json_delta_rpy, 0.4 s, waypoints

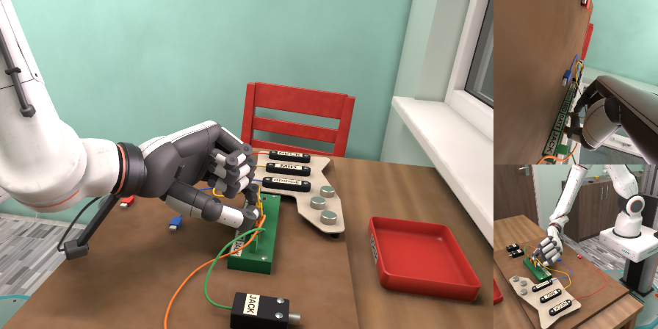R 653 -7 818, 92 7 -38, -5 100 9, 0, tips 24 51 154, 26 81 157, 9 64 89, -14 61 80, -31 59 72. Base. Camera 691 -515 1106, -12 91 -40, 99 15 6

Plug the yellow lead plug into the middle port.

{"arm": {"position": {"x": 0.4, "y": 0.5, "z": -1.9}, "rotation": {"roll": 0.1, "pitch": 0.0, "yaw": -2.3}, "thumb": {"thumb_x": 2.2, "thumb_y": 14.9, "thumb_z": -7.0}, "index": {"index_x": 3.2, "index_y": -15.0, "index_z": -8.0}, "middle": {"middle_x": 0.0, "middle_y": 0.0, "middle_z": -0.1}, "ring": {"ring_x": -0.5, "ring_y": -0.2, "ring_z": 0.0}, "little": {"little_x": 0.6, "little_y": -0.2, "little_z": 0.6}}, "base": {"forward": 0.2, "left": 0.0, "turn_left": 0.0}}
